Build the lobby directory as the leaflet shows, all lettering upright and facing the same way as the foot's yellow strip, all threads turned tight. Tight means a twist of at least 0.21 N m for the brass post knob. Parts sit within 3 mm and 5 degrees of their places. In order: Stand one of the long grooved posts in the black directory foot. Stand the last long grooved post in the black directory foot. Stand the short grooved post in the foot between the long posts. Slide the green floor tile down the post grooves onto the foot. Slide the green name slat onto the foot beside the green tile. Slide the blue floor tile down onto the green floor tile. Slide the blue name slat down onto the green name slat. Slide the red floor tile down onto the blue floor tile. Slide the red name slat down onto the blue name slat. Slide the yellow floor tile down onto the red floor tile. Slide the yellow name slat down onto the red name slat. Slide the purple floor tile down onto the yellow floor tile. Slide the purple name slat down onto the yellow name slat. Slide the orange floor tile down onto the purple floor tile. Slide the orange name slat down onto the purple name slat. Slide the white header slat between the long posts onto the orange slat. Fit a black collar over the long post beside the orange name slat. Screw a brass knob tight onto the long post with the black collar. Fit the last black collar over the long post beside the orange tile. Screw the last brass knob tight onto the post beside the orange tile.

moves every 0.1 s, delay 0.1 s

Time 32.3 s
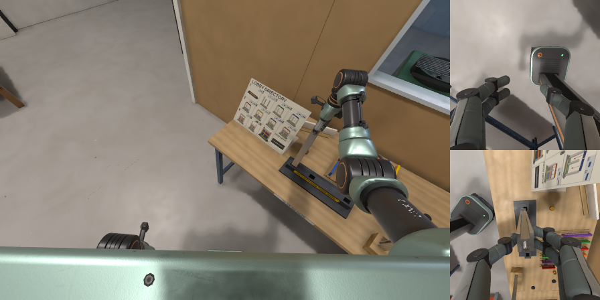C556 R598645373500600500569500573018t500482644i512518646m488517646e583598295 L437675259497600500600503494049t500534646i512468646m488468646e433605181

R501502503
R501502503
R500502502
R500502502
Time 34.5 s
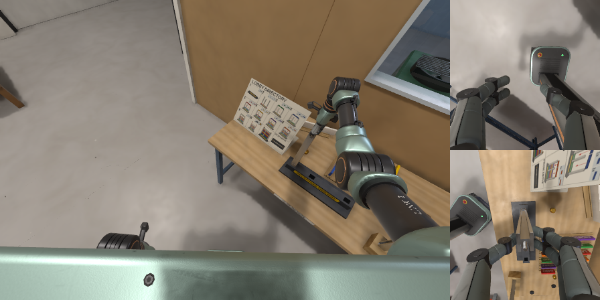C556 R599655375500600500568501573018t500482645i512517646m488517646e581596297 L437675259497600500600503494049t500534646i512468646m488468646e433605180

R499506496
R499501498t500517493i500486494m500485494
Rt500506498i500495498m500495498
Rt500499500i500501500m500501500
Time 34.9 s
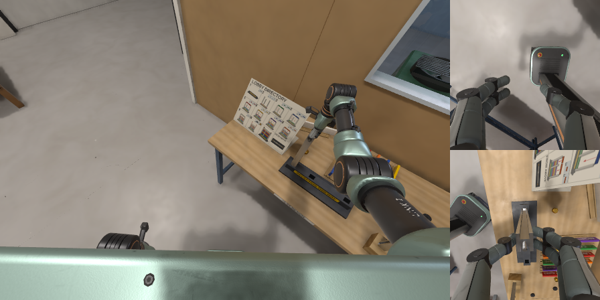C556 R598659374500600500568500573018t500482645i512517646m488517646e581598296 L437675259497600500600503494049t500534646i512468646m488468646e433605180

Rt500498500i500502500m500502500
Rt500497500i500503500m500503500
R500498499t500496500i500504500m500504500
Rt500489500i500510500m500510500
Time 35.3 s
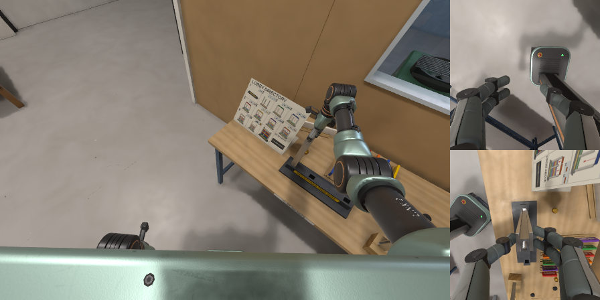C556 R598658374500600500568500573024t500479645i512520646m488520646e581598296 L437675259497600500600503494049t500534646i512468646m488468646e433605181

Rt500491500
hold
hold
Rm500502500
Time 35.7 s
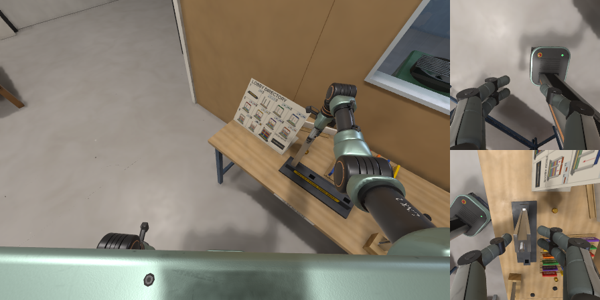C556 R598658374500600500568500573042t500469645i512529646m488529646e581597296 L437675259497600500600503494049t500534646i512468646m488468646e433605181

Ri500501500
R499498499
R499496499
R499493499
R500482498
R501471496
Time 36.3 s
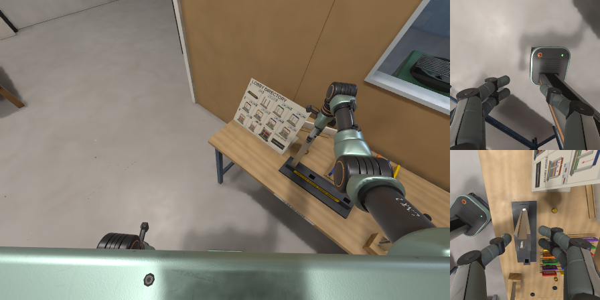C556 R598657374500600500568500573043t500469645i512530646m488530646e581597296 L437675259497600500600503494049t500534646i512468646m488468646e433605181

R507470486
R514477473500499500500
R522487462
R526496455500498500500
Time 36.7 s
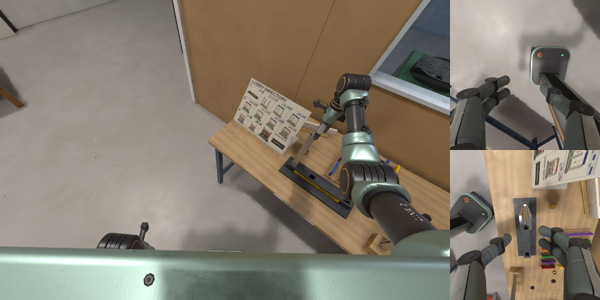C556 R602646368500600500567500574043t500469645i512530646m488530646e586601291 L437675259497600500600503494049t500534646i512468646m488468646e433605180

R528501452499498500500
R527501454499498501500
R527501453499498501500
R526501454500498500500
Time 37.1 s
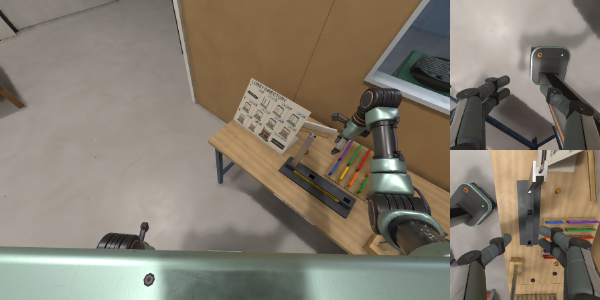C556 R613645349500600500565500576044t500469645i512530646m488530646e601607273 L437675259497600500600503494049t500534646i512468646m488468646e433605181

R526501453500498500500
R525500455
R522499462500499501500
R517499470
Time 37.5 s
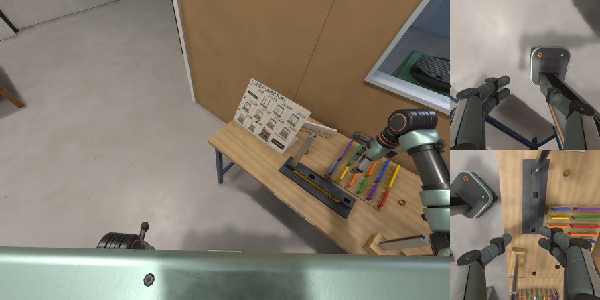C556 R625646329501600500563499577044t500469645i512530646m488530646e621598250 L437675260497600500600503494049t500534646i512468646m488468646e433605181

R509499482499499500500
R501499495
hold
hold
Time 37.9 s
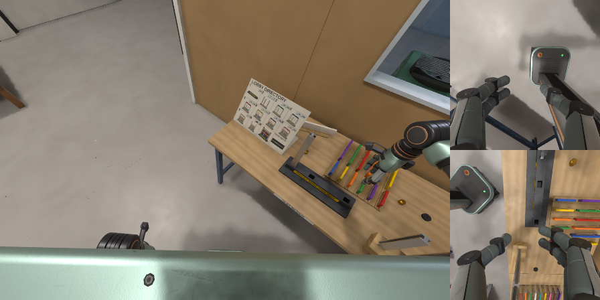C556 R629646321500600500562500578044t500469645i512530646m488530646e629587242 L437675260497600500600503494049t500534646i512468646m488468646e432605182

hold
hold
B498497498
B492489492
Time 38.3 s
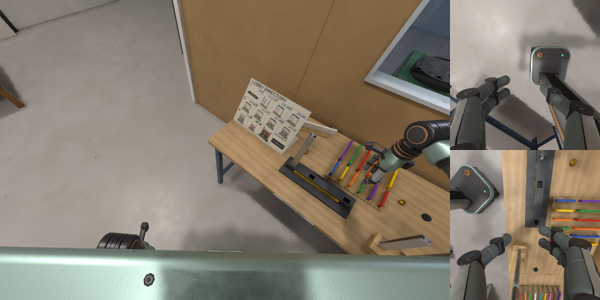C556 R630646321500600500562500578044t500469645i512530646m488530646e629588242 L437675260497600500600503494049t500534646i512468646m488468646e433605181

B483479484
B474468477
R506500494501500501500 B468460471
B464456467
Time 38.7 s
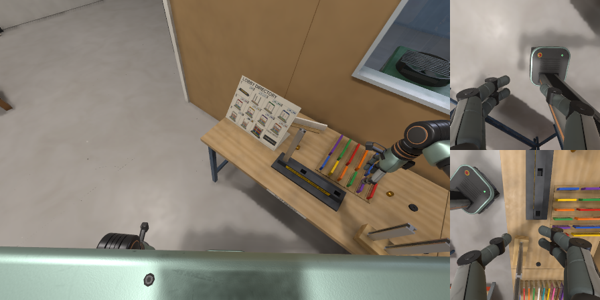C557 R630646320501600499562500578044t500469645i512530646m488530646e632587239 L438675258498600499600502494049t500534646i512468646m488468646e435604178

B463454465
B464455466
B467459469
B473467474
